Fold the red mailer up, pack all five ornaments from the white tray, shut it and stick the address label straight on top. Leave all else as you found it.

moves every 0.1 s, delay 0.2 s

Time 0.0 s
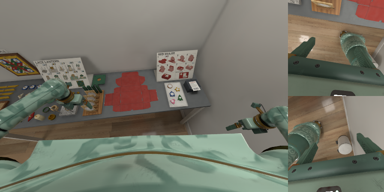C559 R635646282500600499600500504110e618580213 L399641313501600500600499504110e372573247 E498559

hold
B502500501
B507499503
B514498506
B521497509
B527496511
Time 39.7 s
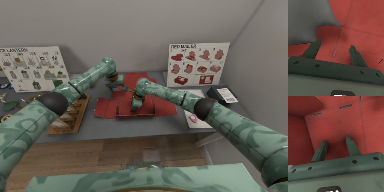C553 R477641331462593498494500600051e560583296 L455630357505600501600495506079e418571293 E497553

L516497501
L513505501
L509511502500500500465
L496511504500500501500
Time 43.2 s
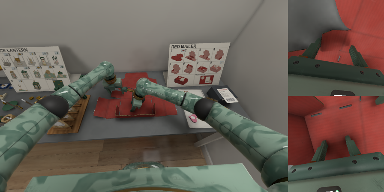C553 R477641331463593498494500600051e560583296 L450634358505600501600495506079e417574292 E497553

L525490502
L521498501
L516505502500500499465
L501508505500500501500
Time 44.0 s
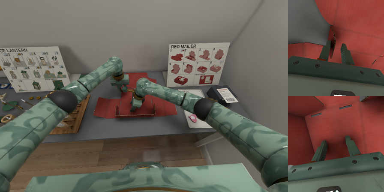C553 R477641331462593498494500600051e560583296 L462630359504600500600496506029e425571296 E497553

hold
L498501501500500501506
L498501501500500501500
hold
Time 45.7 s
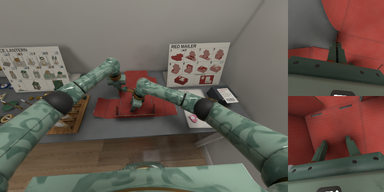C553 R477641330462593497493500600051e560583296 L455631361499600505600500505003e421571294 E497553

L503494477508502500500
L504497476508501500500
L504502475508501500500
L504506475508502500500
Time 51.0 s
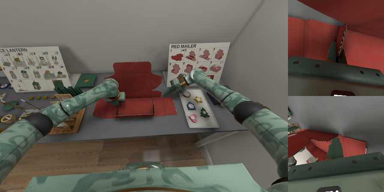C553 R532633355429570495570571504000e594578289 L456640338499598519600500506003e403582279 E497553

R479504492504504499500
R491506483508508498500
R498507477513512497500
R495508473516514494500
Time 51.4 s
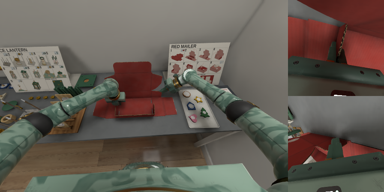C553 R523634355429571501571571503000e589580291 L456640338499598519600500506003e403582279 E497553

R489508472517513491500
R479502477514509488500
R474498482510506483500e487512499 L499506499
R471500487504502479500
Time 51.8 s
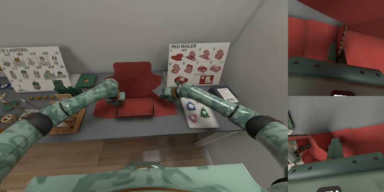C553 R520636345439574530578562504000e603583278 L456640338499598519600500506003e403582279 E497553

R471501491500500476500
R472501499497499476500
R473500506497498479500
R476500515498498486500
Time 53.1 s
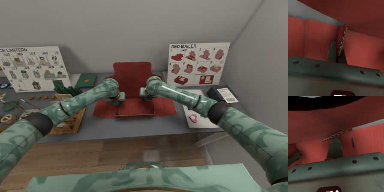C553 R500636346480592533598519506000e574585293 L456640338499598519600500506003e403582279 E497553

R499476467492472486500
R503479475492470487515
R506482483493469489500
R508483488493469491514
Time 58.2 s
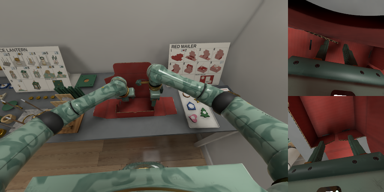C553 R511625334499600501494499600065e575576299 L474634346511593536599486506040e411585282 E497553

L491468478493501502495
L486461473491502503500
L480464475490502503496
L467476483491501504500
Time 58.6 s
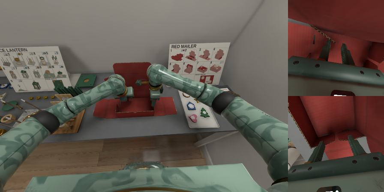C553 R511625334499600501494499600065e575576299 L472627341511594531599487505030e408582282 E497553

L455489492493500505496
L448497497494499506500
L447500499495500506497
L447503500496500506500
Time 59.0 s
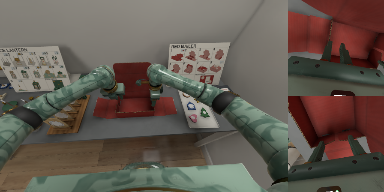C553 R511625334499600501494499600065e575576299 L462617334507597521600492505022e397574281 E497553

L447507499496499506497
L448510499496499507500
L449514499497499508484
L452521499499499511500
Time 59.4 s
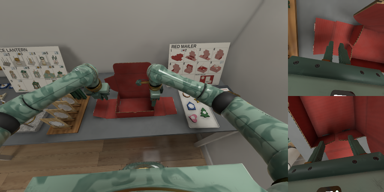C553 R511625334499600501494499600065e575576299 L437618333498599515600501506016e386570274 E497553

L458526499501499513500
L475518500501500510500
L491507500
hold
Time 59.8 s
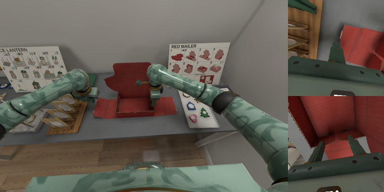C553 R511625334499600501494499600065e575576299 L419624332486598512599513507000e381569268 E497553

hold
hold
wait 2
L502500501
hold
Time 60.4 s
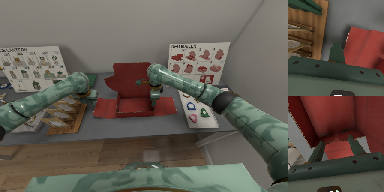C553 R511625334499600501494499600065e575576299 L415628332480597513598519507000e381570268 E497553

hold
hold
L500518500
L501533499500500499500
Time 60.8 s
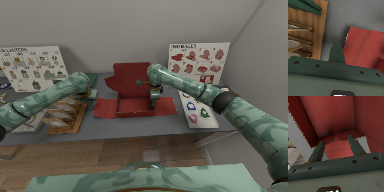C553 R511625334499600501494499600065e575576299 L415628332480597513598519507000e381570268 E497553

L506528500501500494500
L510510501503501490500
L511497501503501490500
L510492500503501491500
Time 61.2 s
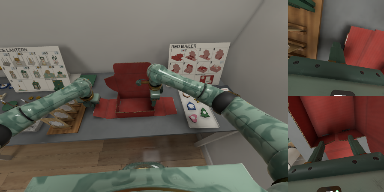C553 R511625334499600501494499600065e575576299 L416637332483598513599516507000e383574267 E497553

L512488501503501490500
L513487501503501489500
L514490501504501487500
L515494501505501486500
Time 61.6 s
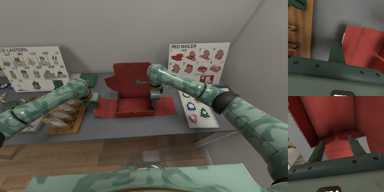C553 R511625334499600501494499600065e575576299 L420634332498598518600501506000e380573263 E497553

L520496502505501487500
L526495503505501489500
L524493502505501493500
L517490502505500498514
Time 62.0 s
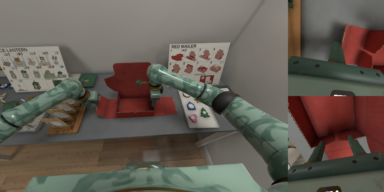C553 R511625334499600501494499600065e576576299 L426630333514596524599484504000e378573259 E497553

L512488501505499501508
L510486501505499502511
L510486502505499503500
L511487502506499504526
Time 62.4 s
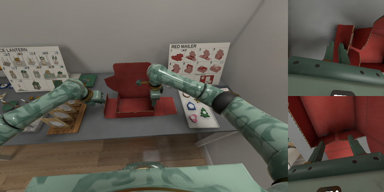C553 R511625334499600501494499600065e575576299 L435626333521592532597477503006e378574259 E497553

L516489502508499504500
L522491502509499503512
L526495503509499502500
L526499503509499502507
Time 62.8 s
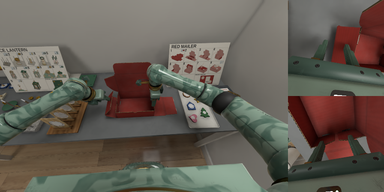C553 R511625334499600501494499600065e575576299 L438621334516591539598482502046e379574261 E497553

L526503502508499503500
L526505501507499503500
L525508502505499504500
L522510501504499504500
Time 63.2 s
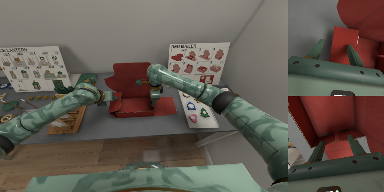C553 R511625334499600501494499600065e575576299 L450619335511584553599485502064e385580263 E497553

L514507501
L505503500501500501503
L500501501
hold
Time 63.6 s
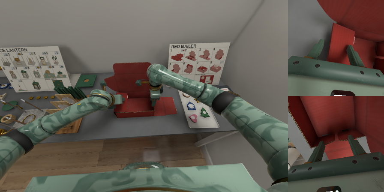C553 R511625334499600501494499600065e575576299 L458622335507581558599490503065e393586266 E497553

hold
hold
L504506501500499503490
L508511502501498506484
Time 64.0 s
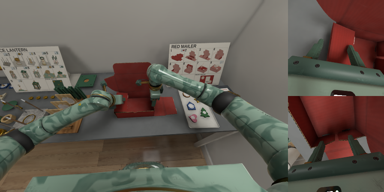C553 R511625334499600501494499600065e575576299 L458622335506581558599490503068e393586266 E497553

L507515502501498506500
L502516501500499505490
L497516500500499503500
L495517499500499502481
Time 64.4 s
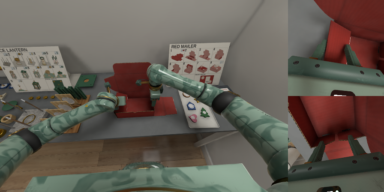C553 R511625334499600501494499600065e575576299 L461626336501581559600496505052e397589267 E497553

L492516500
L492517499498500501494
L489514499497498506500
L489510500497497509500
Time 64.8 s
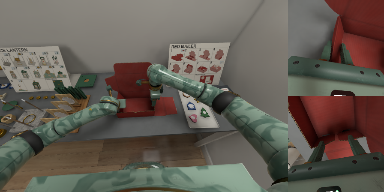C553 R511625334499600501494498600065e575576299 L459632336497580560600499506024e398591266 E497553

L492511501498498507500
L494514501
hold
L496510501
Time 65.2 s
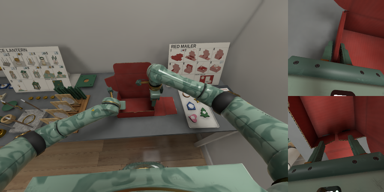C553 R511625334499600501494499600065e575576299 L456635335491581558600506508020e400592266 E497553

L496508501
hold
L496507502502500501503
L496510502
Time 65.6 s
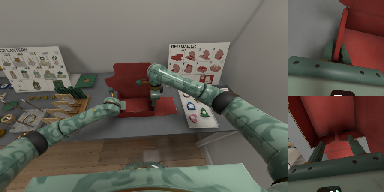C553 R511625334499600501494499600065e575576299 L456637335489582556599508509019e400592266 E497553

L496513502502500500478
hold
hold
hold
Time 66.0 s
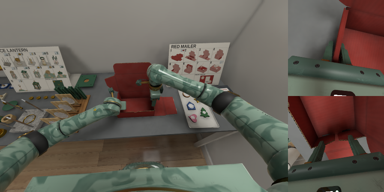C553 R511625334499600501494499600065e575576299 L456637335488582556599508509018e401592266 E497553

hold
hold
hold
hold
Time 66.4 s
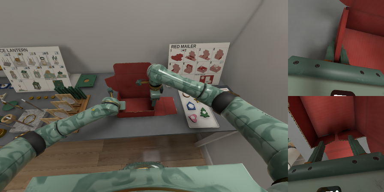C553 R511625334499600501494499600065e575576299 L456637335493583556600504507010e399592266 E497553

L494513502502498506515
L494513502502498506512
hold
hold
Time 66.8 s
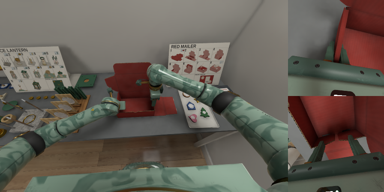C553 R511625334499600501494499600065e575576299 L456637335492583555600504507025e399592266 E497553

hold
hold
L498511503503499501478
hold
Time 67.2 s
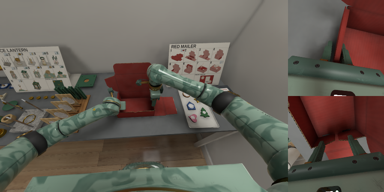C553 R511625334499600501494499600065e575576299 L456638335489583555599507508022e400592266 E497553

L495511503504499503500
hold
hold
hold
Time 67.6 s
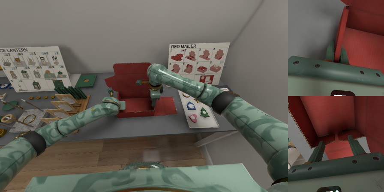C553 R511625334499600501494499600065e575576299 L456637335493584554600504507011e399592266 E497553

hold
hold
L494511503504498506514
L494512503504498506512
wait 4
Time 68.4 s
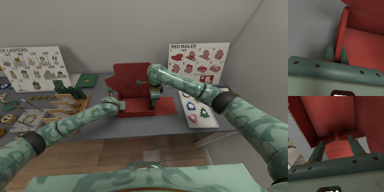C553 R511625334499600501494499600065e575576299 L456637335493584554600504507010e399592266 E497553

hold
hold
L498512503503499501478
hold
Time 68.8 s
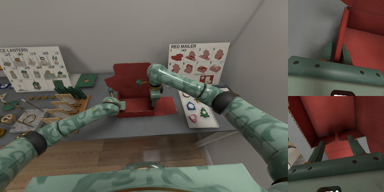C553 R511625334499600501494499600065e575576300 L456638335490583555599507508022e400592266 E497553

hold
hold
hold
hold
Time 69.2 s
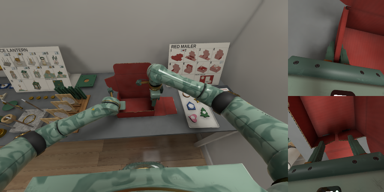C553 R511625334499600501494499600065e575576300 L456637335493584554600504507011e399592266 E497553

L494512503504498506500
hold
L494512503504498506514
L494512503504498506512
L496513503
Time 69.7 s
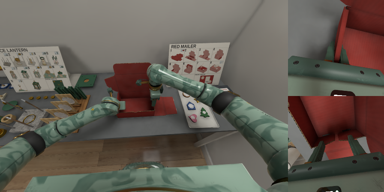C553 R511625334499600501494499600065e575576299 L456637335494584555600503507010e399592266 E497553

hold
hold
hold
hold
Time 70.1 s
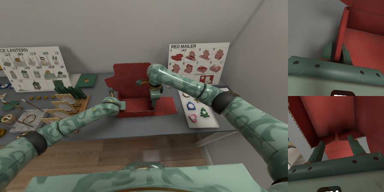C553 R511625334499600501494499600065e575576300 L456638335490583555599507507022e400592266 E497553

hold
R500500499 L499509503504500498496
R500493499 L500505503504501495478
R500486500 L500504503504501495500e491495496
R501483500499502500505 L499503503504501498500
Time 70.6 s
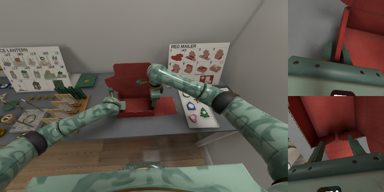C553 R511625334500600501494499600066e575576299 L456637335491583554600506507020e400592266 E497553

R509488500499514500500
R518495501500526500505 L499503503504501500500
R523499501500533500500
R524499501499534500506e520496495 L498503502
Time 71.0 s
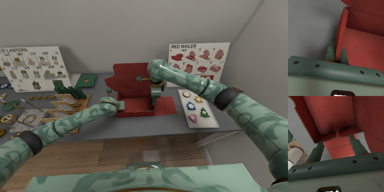C553 R513619333500600500502500600071e577572301 L457637335497584555600500506009e397590265 E497553

R523499501499534500500
R523500501499534500506
R523501501500534500500
R522504501499533500507
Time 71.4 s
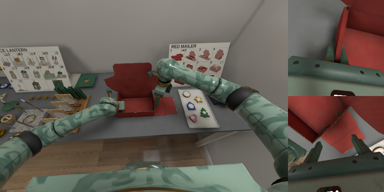C553 R523618334500600500548500588082e586569299 L457637335497583555600500506009e397590265 E497553

R521510502499533501500
R519516502499533502511
R517526502499534502500
R514535503499532503504e507518486
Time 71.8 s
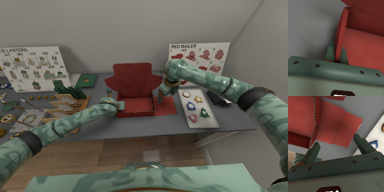C553 R532620334499600500584501554095e594567296 L457637335497583555600500506009e397590265 E497553

R510540503499525503500e502522486
R506539502499516502500
R502530501500507501500
R499521500
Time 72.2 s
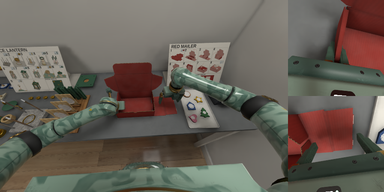C553 R538633335495600499599505513110e597573290 L456637335497583555600500506009e397590265 E497553

R498510500
R499504500
hold
hold
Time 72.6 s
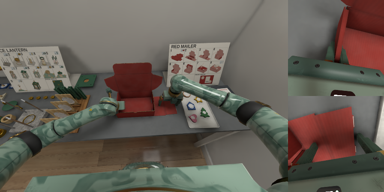C553 R539642336495600500600505506110e596577289 L457637335497583556600499506009e397590265 E497553

R497503501
R495503501
R493503501
R491502501
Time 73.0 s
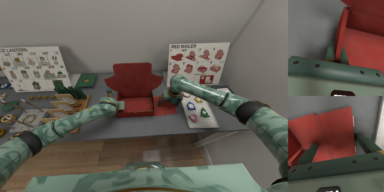C553 R539642336496600500600504506110e595577289 L457637335497583556600500506009e397590265 E497553

R488502500
R489502500
R492501500
R494499500
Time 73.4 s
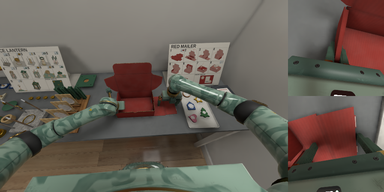C553 R537642336497600499600503505110e594578290 L456637335497583556600500506009e397590265 E497553

R495495500
R496492500
R495490499
R494490499
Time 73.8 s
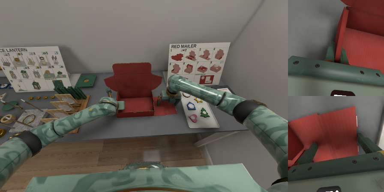C553 R536641336496600499600504506110e594577290 L456637335497583555600500506009e397590265 E497553

R492489500 L500504502503500500500
R490487499
R487485499
R484485498
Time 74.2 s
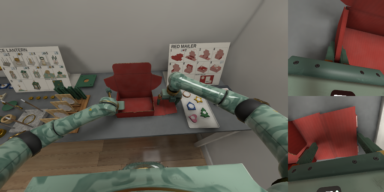C553 R536638336496600500600504506110e594576291 L456637335496583555600500506009e397590265 E497553

R481485498
R477485497
R473486497
R478487499500500502477
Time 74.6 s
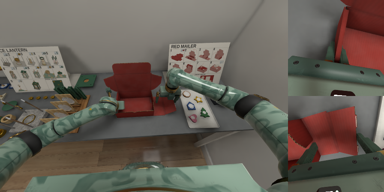C553 R532631336497600500600503506110e593573294 L456637335496584555600500507009e397590265 E497553

R502486500
R527487502501500500461 L501503501
R537492505503500498500
R535496507504500495468
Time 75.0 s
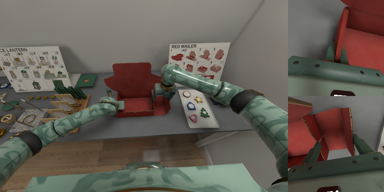C553 R527625335496600500600504506087e591570296 L456637335496584555600500506009e397590265 E497553

R532500508505500493500
R532502508506500491473
R534511506507500488500
R533519505507500486500
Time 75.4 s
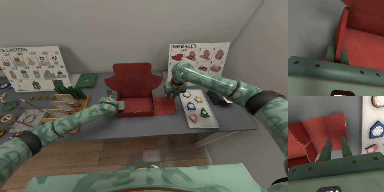C553 R541623338501600506600498506026e600567293 L456637335497583555600500506009e397590265 E497553

R522515503505500490500
R508506501
hold
hold
